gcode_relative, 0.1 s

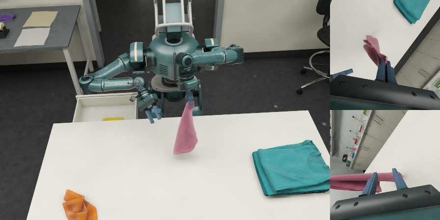R 453 -118 1063, 79 35 -51, -12 -72 -68, 41. L 502 57 1221, 31 13 -94, 87 35 33, 3. Base. Camera 1593 -52 2281, -70 -1 -71, 3 100 -4

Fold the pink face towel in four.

T1 G91 G1 X-1.7 Y4.7 Z-3.6 A-1.8 B-2.3 C1.9 S40.6
T2 G91 G1 X1.7 Y0.3 Z0.3 A0.0 B0.2 C1.0 S0.3
